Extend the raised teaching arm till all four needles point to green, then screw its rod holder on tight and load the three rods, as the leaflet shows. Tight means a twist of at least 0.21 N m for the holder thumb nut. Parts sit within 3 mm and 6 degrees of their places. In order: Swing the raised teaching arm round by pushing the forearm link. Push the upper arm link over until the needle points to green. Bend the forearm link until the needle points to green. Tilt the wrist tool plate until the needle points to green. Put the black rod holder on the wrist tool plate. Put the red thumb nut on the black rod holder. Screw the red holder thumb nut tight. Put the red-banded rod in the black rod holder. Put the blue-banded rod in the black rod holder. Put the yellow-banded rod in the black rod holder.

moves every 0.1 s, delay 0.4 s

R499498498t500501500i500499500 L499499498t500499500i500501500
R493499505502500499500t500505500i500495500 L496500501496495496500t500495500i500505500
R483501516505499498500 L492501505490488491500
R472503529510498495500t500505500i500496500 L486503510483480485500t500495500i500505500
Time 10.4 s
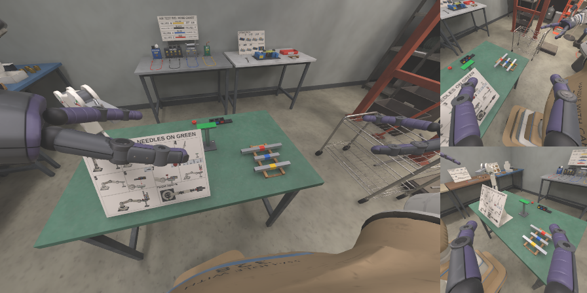C545 R587553314418533548553510584126t500426646i500574647e630557232 L475533291568551553567487427126t500575646i500426647e377516249

R465504537515498493500t500504500i500496500 L482504514478474480500t500496500i500504500
R460504542519498491500i500496500 L479505515476470477500t500496500i500505500
R458504543522499489500t500503500i500496500e505503537 L478506514476469475500i500504500
R457504543524499488500t500503500i500496500e504500540 L476506513477468473500t500497500i500504500
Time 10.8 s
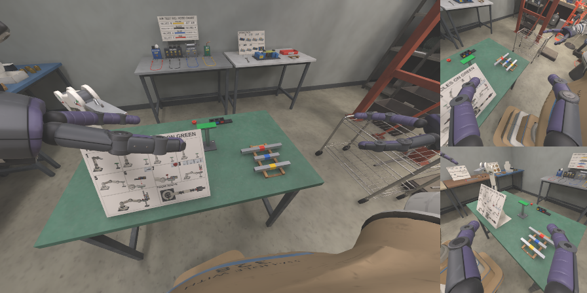C545 R582553320419532548552504585122t500430646i500569647e631558236 L473533293566550556573474437122t500570646i500431647e377516248

R457504542525498487500i500496500e503494542 L476505512478468472500i500504500
R455505541525498486500t500503500i500496500e503486543 L475505511479468471500t500497500i500504500
R455506538525499486500t500503500i500496500e500479546 L476506511480469471500t500497500i500504500e493496488
R452507534524500486500t500503500i500496500e497470549 L475506510482469470500t500497500i500504500e494496487
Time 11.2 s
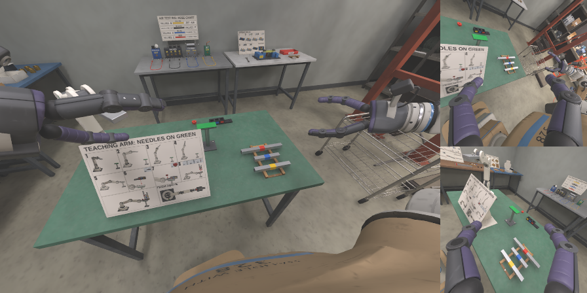C545 R565556338421530554547473584113t500435646i500564647e633560250 L464536300557550565573433488112t500565646i500436647e375518246

R449508530523500485500t500503500i500496500e491457557 L474505508483468468500t500497500i500504500e494500490
R449510521520500487500t500497500i500496500 L473506507484469468500t500497500i500504500
R447511513517500489500i500496500e473468559 L472506508485469467500t500497500i500504500e495500490
R454510506513501492500i500496500 L472506507487469467500t500497500i500504500e495497488
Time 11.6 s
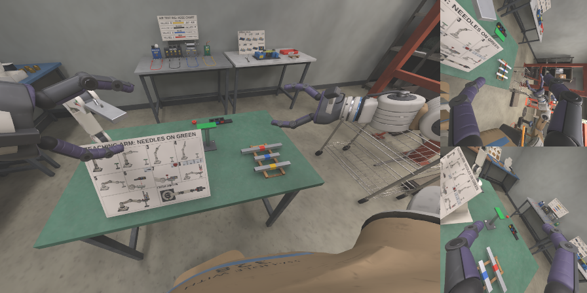C545 R546559356425525561534437569105t500438646i500559647e634554269 L453539306545549574531413539104t500562646i500441647e372519242

R463509500508500495500i500496500 L473505505488469466500t500502500i500504500e496499490
R478504499505500497500i500496500 L474505503489469465500i500505500
Ri500496500 L473505503491469465500i500505500e496501491
Ri500496500 L474505502493471467500i500505500e496498489
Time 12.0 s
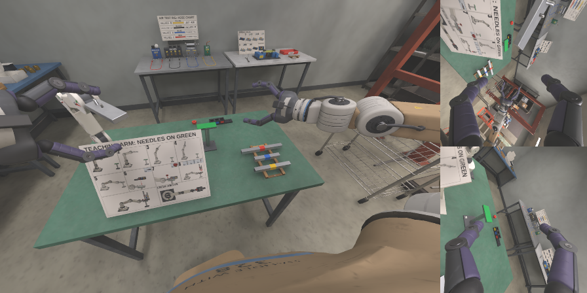C545 R524564365428522566520416550102t500437646i500555647e628538294 L441542310533548581466426558096t500558646i500445647e370519237

R500498498i500496500 L475504501494472468500i500505500e495499490
Ri500496500 L479504501496477473500i500505500
Ri500496500 L483503501497482479500i500505500
Ri500496500 L490501499499489487500i500505500
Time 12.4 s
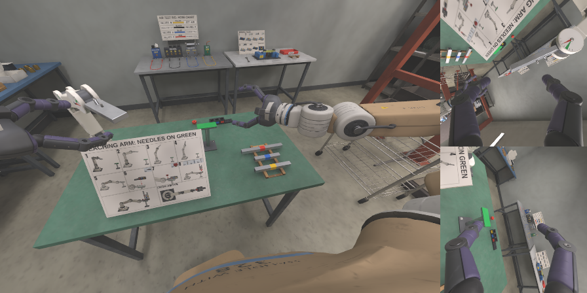C545 R517565366429521568517412544098t500436646i500551647e620536304 L429545313519547586414466538093t500560646i500450647e368518232

Ri500496500 L496499498500495495500i500505500
Ri500496500 L499499498500499499500i500505500
Ri500495500 Li500505500
Ri500495500 Li500505500
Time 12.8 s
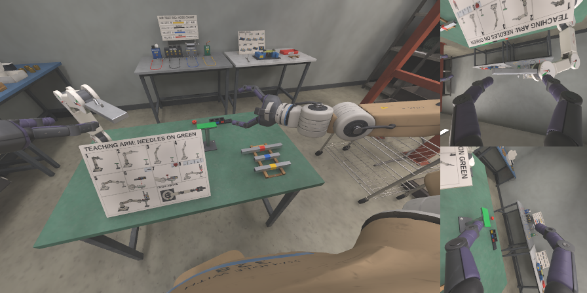C545 R517565366429521568517412544094t500436646i500546647e620536304 L421547314510547588401502510088t500560646i500456647e367519229

Ri500495500 Li500505500
Ri500495500 Li500505500
R500497498i500495500 L501498497i500505500
Ri500495500 Li500505500
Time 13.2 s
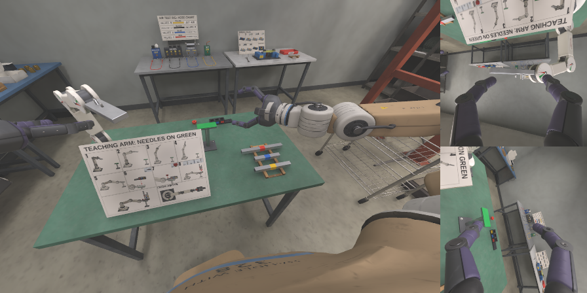C545 R517565366429521568517412544089t500436646i500541647e620536304 L420547314509547588400504508082t500560646i500461647e367519229

R500498498i500495500 Li500505500
Ri500495500 Li500505500
Ri500494500 Li500505500
Ri500494500 Li500505500
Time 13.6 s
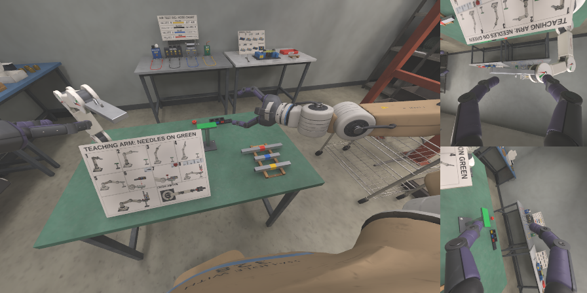C545 R517565366429521568517412544084t500436646i500536647e620536304 L420547313509547588400504508077t500560646i500467647e367519229

Ri500494500 Li500505500
Ri500494500 Li500505500 B503502500
Ri500494500 Li500505500 B509507500
Ri500494500 Li500505500 B517514501
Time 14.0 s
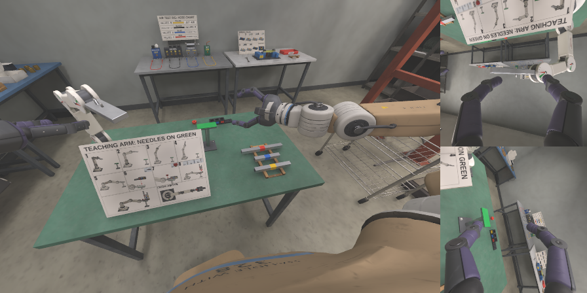C545 R517565365429521568517412544078t500436646i500530647e620536304 L420546313509547588400504508072t500560646i500472647e367519229

Ri500494500 L496500500i500505500 B525520501
Ri500494500 Li500505500 B533525501
Ri500494500 Li500505500 B537528501
Ri500494500 Li500505500 B540531501
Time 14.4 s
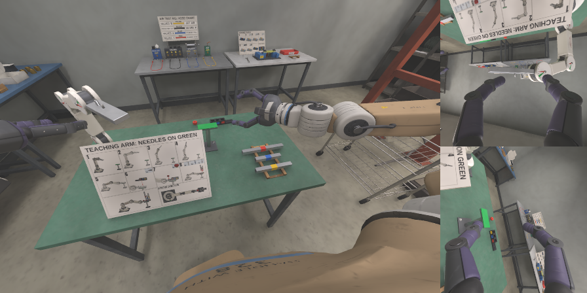C545 R516565366429520568517412544071t500436646i500523647e620536304 L420546314509547588400504508066t500560646i500478647e367519229

Ri500494500 Li500505500 B542533501
Ri500494500 Li500506500 B542532502
Ri500494500 Li500506500 B540531502
Ri500494500 Li500506500 B537529501
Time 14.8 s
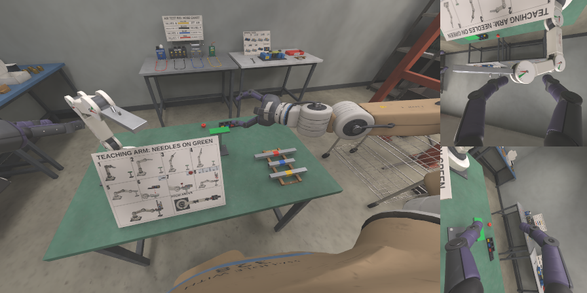C545 R516565366429521568517412544065t500436646i500518647e620536305 L420547314509547588400504508061t500560646i500483647e367519229

Ri500494500 Li500506500 B531523501
Rt500515500i500493497 Lt500495500i500502499 B524518501
Rt500511500i500497500 Lt500480500i500513494 B516512500
Rt500513500i500498500 Lt500488500i500503500 B508506500
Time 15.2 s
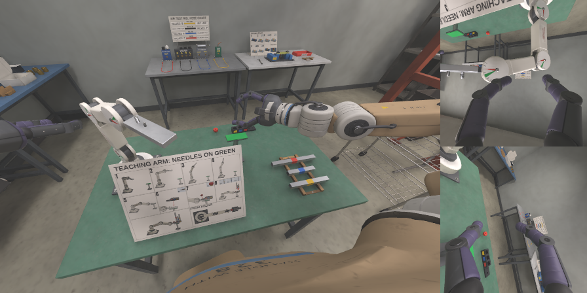C545 R517565365429521568517412544058t500436646i500510647e623536303 L420547313509547588400504508054t500560646i500490647e369518227

Rt500508500 Lt500491499
Rt500508500 Lt500496500
Rt500506500 Lt500495500
Rt500504500 Lt500495500
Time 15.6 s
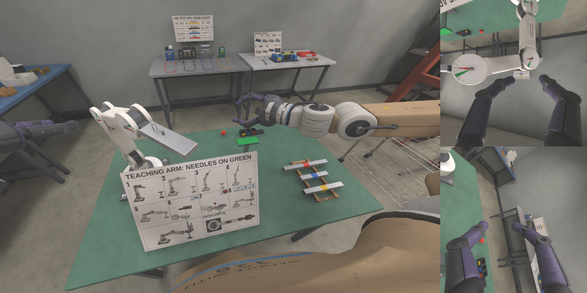C545 R517565365430521568517412544041t500447646i500504646e622536303 L420547313509547588400504508035t500549647i500498644e368518228

Rt500504500 Lt500495500
Rt500504500 Lt500495500
Rt500505500 Lt500495500
Rt500505500 Lt500495500
